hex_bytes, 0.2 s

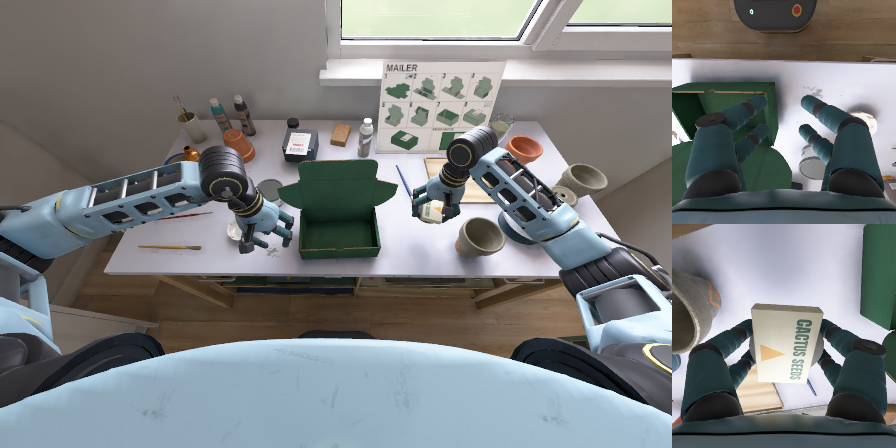R 266 526 349, 0 100 -1, -97 0 24, 58, tips 19 -35 131, 19 40 131, -19 42 131, -19 -37 131. L -147 486 247, 14 99 0, -99 14 1, 35, tips 18 25 131, 19 -26 131, -19 -25 131, -19 26 131. Base. Head 1 60. Camera 1394, 0 86 50, 100 0 0

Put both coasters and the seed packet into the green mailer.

85A8017FF8028027729B18008008008008008008008008008008008007EB80A7EF80C800856B13800800800800800800800800800800800800800800800800800
